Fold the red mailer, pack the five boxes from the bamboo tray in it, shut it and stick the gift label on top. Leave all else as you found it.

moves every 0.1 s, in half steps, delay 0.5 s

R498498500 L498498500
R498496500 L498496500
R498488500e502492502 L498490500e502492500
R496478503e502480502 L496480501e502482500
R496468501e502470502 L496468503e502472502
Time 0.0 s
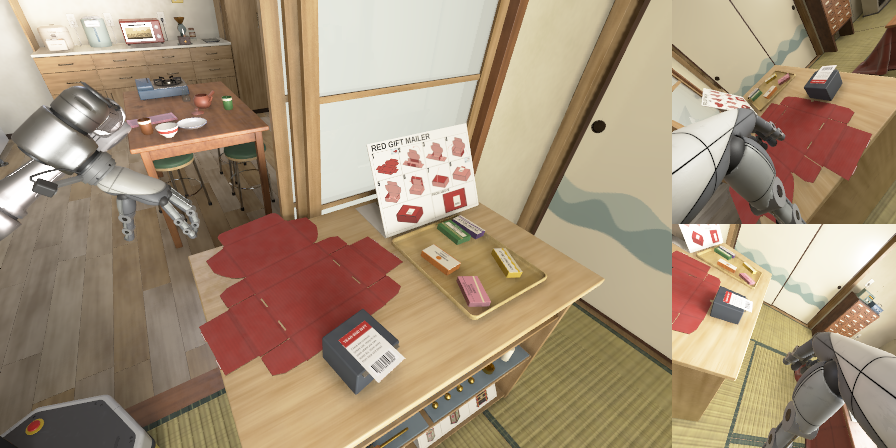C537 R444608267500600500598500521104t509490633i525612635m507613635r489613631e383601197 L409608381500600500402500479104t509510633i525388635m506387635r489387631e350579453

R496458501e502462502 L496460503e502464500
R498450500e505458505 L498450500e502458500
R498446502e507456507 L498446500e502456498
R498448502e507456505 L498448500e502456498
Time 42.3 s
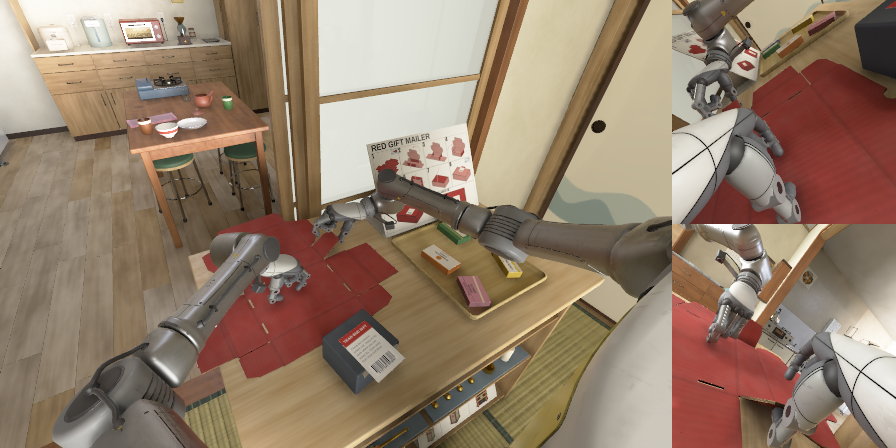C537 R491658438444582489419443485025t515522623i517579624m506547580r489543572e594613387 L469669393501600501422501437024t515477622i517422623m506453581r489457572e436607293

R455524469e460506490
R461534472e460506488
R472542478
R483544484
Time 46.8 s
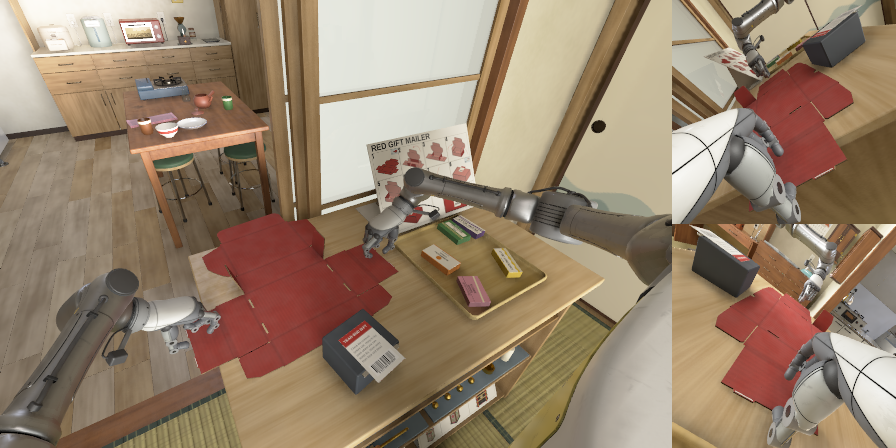C537 R531667428488599493413486452024t515523622i517579624m506547580r489543572e621604390 L422667358512599508421514440024t515478622i517421624m506453581r489457572e419603260

R497494496492500513500t501506500 L502490500510502488500
R499488496491500518500t501508500 L502484500512500484500t501492499
R497484496492500515500 L504480499510500486500t502491499
R495478495498498502500t502510499e497488507 L508478501502500498500t502490498
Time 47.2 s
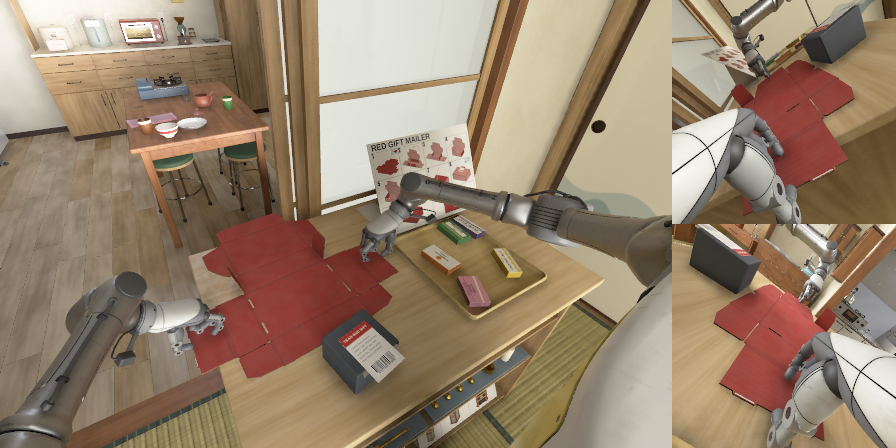C537 R529668427488599493413487452028t514519622i517579624m506547580r489543572e619605390 L424669360511599508421514440028t514481622i517421624m506453581r489457572e420605261

R488474490508498485500t502512498 L513476504490500514500t502488498
R484472486516500471500t502513498 L518474509480500525500t502487498e485460522
R481478485519500467500t503514498 L520476511478502530500t502486498
R479482485519500467500t503515497 L522480513477502532500t503485497
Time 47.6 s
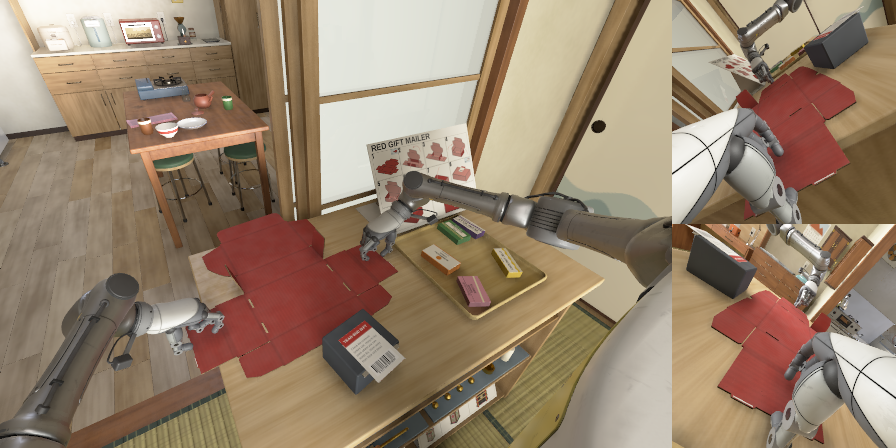C537 R528667427482598490414479453030t514517623i517579624m506547580r489543572e620607389 L424668360517598513422522441030t514483623i517421624m506453581r489457572e420606260

R479484485519498467500 L524486512477500532500
R484484488519498467500t500497500 L518486509477500532500t500503501
R484486486519500467500t499493501 L517486507477500532500t499507502
R482488487519500467500t499493502 L518486509477500532500t499508502
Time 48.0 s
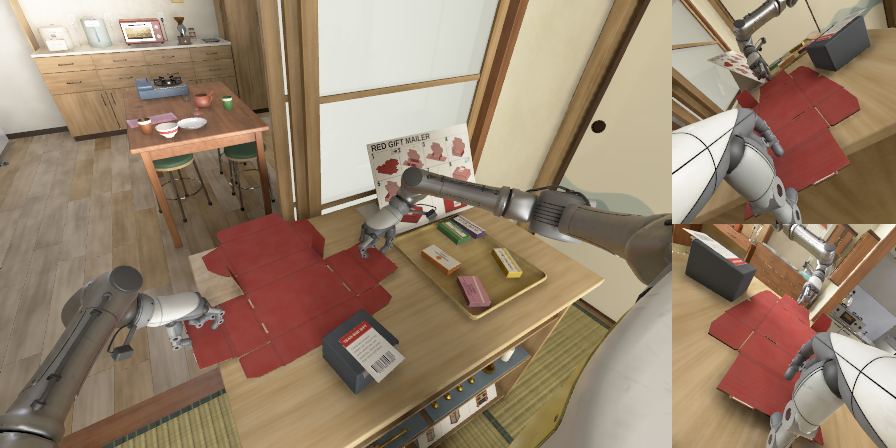C537 R527663426493600496413492452030t514517623i517579624m506547580r489543572e620600392 L425663360507600505421509440030t514483623i517421624m506453581r489457572e417599262

R482490487519500465500t499496501 L520488511479500532500
R491494491 L511494506
R509502503500500502500 L493502495502500498500
R524508511489500522500 L481510483513500482500
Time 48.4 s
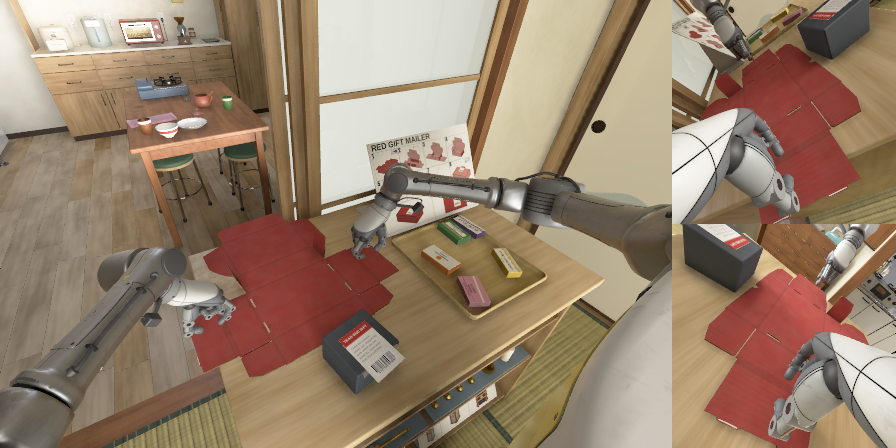C537 R525661425514599507414516452017t516530621i517579624m506547580r489543572e614596395 L428661362488599490421485441016t517470620i517421624m506453581r489457572e417595268

R526512514486500528500 L479512481520500475500
R526514514484500531500 L477514481520500475500
R526516514484500531500 L475516484520500475500
R531512517484500529500 L471512480518500475500
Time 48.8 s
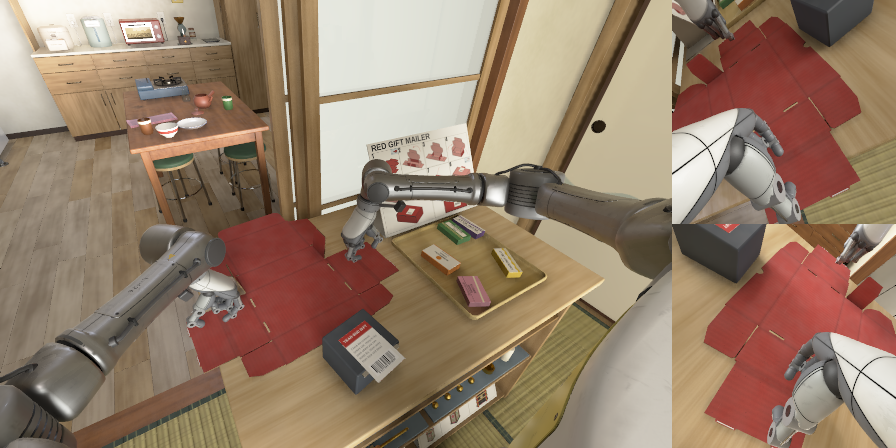C537 R522659423535592518420539455024t515523622i517579624m506547580r489543572e605593397 L430659364470592477426462444024t515477622i517421624m506453581r489457572e419592277

R536504521486500524500 L468504477517500477500
R531498519491500518500 L472498478514500484500
R518496509 L484498488
L495498495502500498500
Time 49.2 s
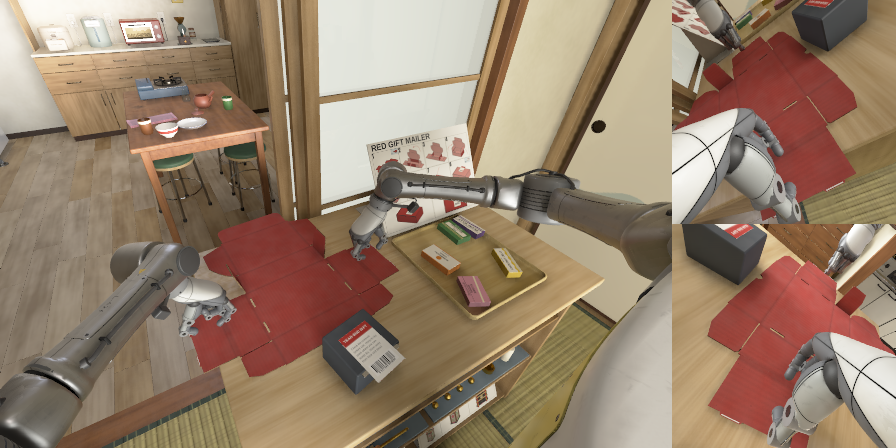C537 R526661425518598510415521452024t515523622i517579624m506547580r489543572e614596395 L426661361484598488422480441024t515477622i517421624m506453581r489457572e417595268

L502498500
hold
R487480494497500507500t499496500i499503500 L518486487502488498500e492494477
R464446487490496516500t498493503i499507503e481488509 L547464466509468491500
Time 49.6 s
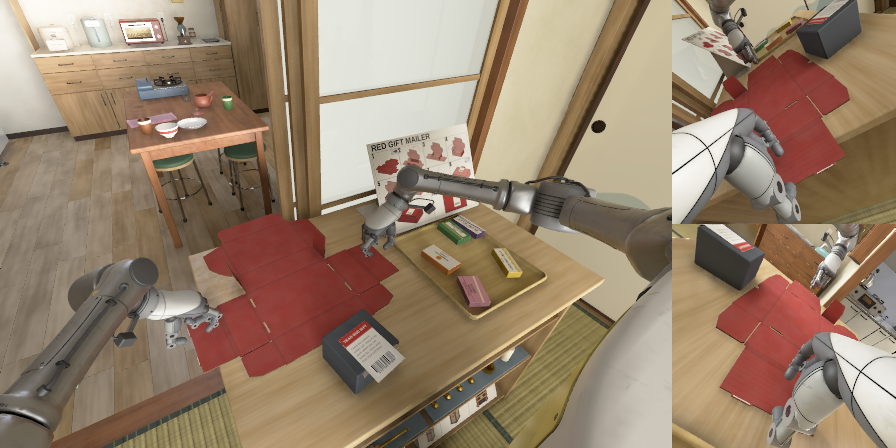C537 R532663429501600501413501451024t515523622i517579624m506547580r489543572e621599393 L421663358499600500420499440024t515477622i517421624m506453581r489457572e416598261

R442424481487494522500t498491505i499509506 L573452450512450488500
R427422473489496520500t497486509i500507508 L585454450514442488500
R418446464492498513500t497489509i500507508 L592470464511440490500e512526409
R407474460497498505500t498491506i500510506 L595488483507440493500e534568442
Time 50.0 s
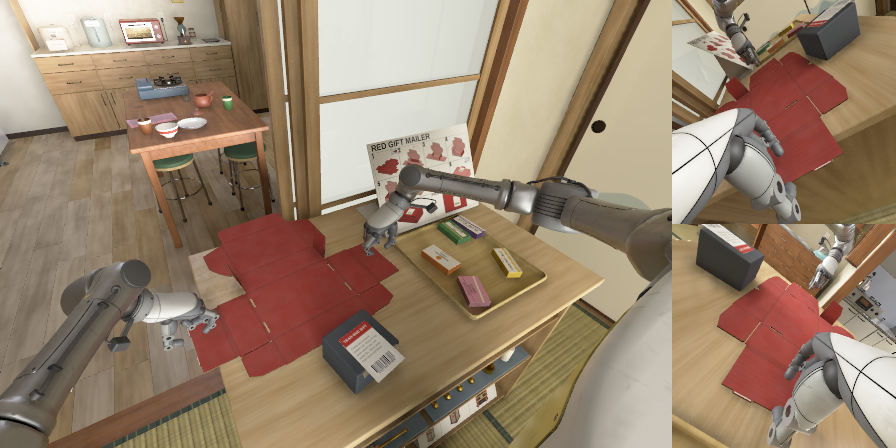C537 R532663429500600500413500451024t515523622i517579624m506547580r489543572e621599393 L420663357500600501420501440024t515477622i517421624m506453581r489457572e416598260

R402498454502498498500t499493502i501509503 L595504498505440495500e558608471
R399506451505500493500i500508501 L594510504504438499500
R401508446507500491500t499498500 L592512504502438500500
R400508444507500491500t500499500i500502500 L592510506502436502500
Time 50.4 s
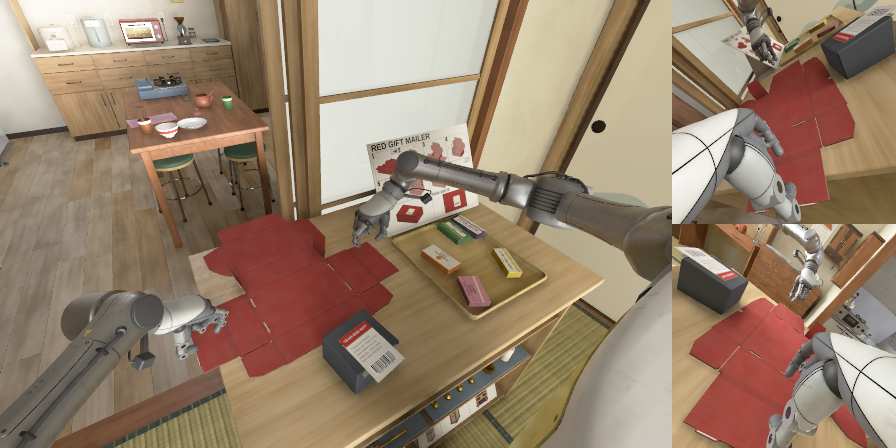C537 R521651426488599493415486449039t513513628i516588629m506547580r489543572e617597394 L433655350505600508442509419024t515477622i517421624m506453581r489457572e414596240

R401510446507500493500 L592512508500436502500
R401510448507500493500t500499500e403494487 L592512508500436502500
R408518451507500493500 L578524508500444502500
R416530454507500493500 L556544512500456502500
